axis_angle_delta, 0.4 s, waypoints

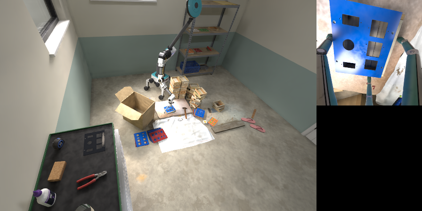R 546 -369 55, 0 0 -100, 71 -70 0, 175, tips 0 -118 190, 87 51 198, -84 48 200. Base. Camera 1414 -1884 1911, -42 57 -71, 76 64 7

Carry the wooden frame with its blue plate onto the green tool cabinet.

position: 1.1 -0.4 0.0; rotation: -0.87 -0.40 -0.30 0.1; thumb: 0.0 0.2 0.0; index: 0.0 0.0 0.0; middle: 0.0 0.0 0.0
base: 0.0 0.0 0.0
